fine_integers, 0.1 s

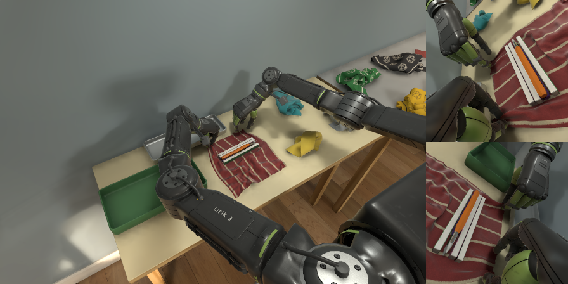R 623 -57 812, 0 7 -100, 10 99 7, 19, tips 15 23 124, 15 70 125, 6 44 74, -10 40 66, -22 39 60. L 623 97 809, 9 0 -100, -17 98 -1, 0, tips 16 -40 123, 17 -54 124, 7 -45 63, -10 -43 56, -22 -42 51. Base. Camera 53 390 1515, 59 -32 -74, -50 -87 -2
62280,-5718,81212,-1613,-31290,-1050,1931,1494,2281,12416,1525,7046,12538,578,4377,7401,-999,4013,6590,-2155,3867,5987,62257,9686,80909,-2674,30428,-42,0,1582,-3987,12308,1676,-5447,12378,664,-4467,6288,-989,-4280,5563,-2165,-4200,5067,0,0,0

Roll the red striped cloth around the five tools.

62428,-5587,81156,-1610,-31267,-911,1925,1495,2283,12417,1532,7075,12541,570,4365,7397,-1004,4013,6592,-2133,3869,6001,62238,9675,80920,-2673,30426,-42,9,1579,-4684,12093,1695,-4831,12161,657,-4448,6304,-1000,-4302,5529,-2124,-4200,5069,-5,6,1
